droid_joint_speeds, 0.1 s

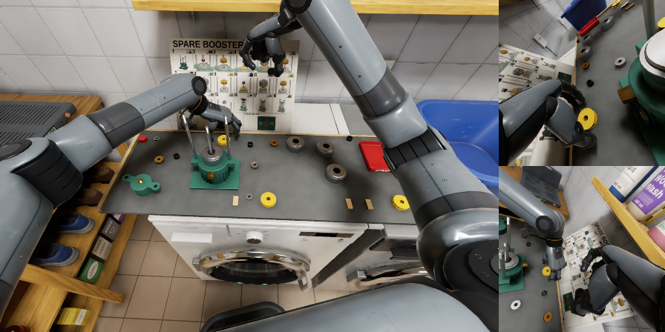R joints 52 43 -17 105 62 -95 11, 621 -156 276, -1 0 -100, 81 58 -1, 20, tips 17 21 108, 26 71 109, 6 44 74, -13 40 66. L joints 74 26 -68 61 102 -55 -47, 664 -41 38, 5 0 -100, -9 100 0, 67, tips 16 -5 124, 27 -88 125, 6 -88 125, -13 -40 67. Torso joints 648. Base. Head -12 52. Camera 124 -16 546, 61 -13 -78, -21 -98 0

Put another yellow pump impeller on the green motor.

[0.00, 0.00, 0.00, 0.00, 0.00, 0.00, 0.00, 0.79, 0.000, 0.000, 0.000, 0.000, 0.000, 0.000, 0.000, 0.000, 0.000, 0.000, 0.000, 0.000, -0.04, -0.07, 0.01, -0.12, -0.01, 0.01, -0.08, 0.30, 0.000, 0.000, 0.000, 0.000, 0.000, 0.000, 0.000, 0.000, 0.000, 0.000, 0.000, 0.000, 0.000, 0.000, 0.000, 0.00, 0.00, 0.00]
